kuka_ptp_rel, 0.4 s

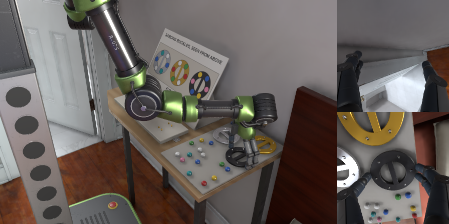R joints 24 12 76 38 -101 72, 503 -333 21, 0 0 -100, -5 -100 0, 96, tips 0 -56 145, 12 56 147, -12 57 147. L joints 57 28 89 9 -107 12, 452 761 259, 41 63 -66, -16 -66 -73, 126, tips 0 75 145, 12 -74 147, -12 -74 147. Torso joints 694. Base. Camera -102 -991 749, 38 75 -54, 89 -45 -1

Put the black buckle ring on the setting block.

R: PTP_REL {A1 -2.38, A2 -5.35, A3 12.96, A4 1.56, A5 -4.47, A6 6.79}
R: GRIP(80.6)
L: PTP_REL {A1 0.05, A2 -0.04, A3 0.07, A4 0.03, A5 -0.03, A6 -0.03}
